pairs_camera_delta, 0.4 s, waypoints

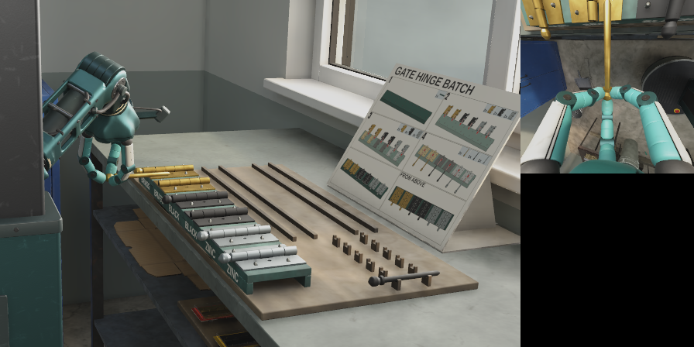R -272 3 1435, -14 82 55, -14 53 -83, 9, tips 0 -13 151, 11 7 151, -11 6 151. Base. Camera 476, 5 -96 -26

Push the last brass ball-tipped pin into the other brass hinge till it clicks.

position x=-33 y=+14 z=+25 rotation rx=+2.4 ry=-0.1 rz=+0.8 grip=+22 thumb thumb_x=+0 thumb_y=+29 thumb_z=-20 index index_x=-34 index_y=-21 index_z=-32 middle middle_x=+35 middle_y=-20 middle_z=-30
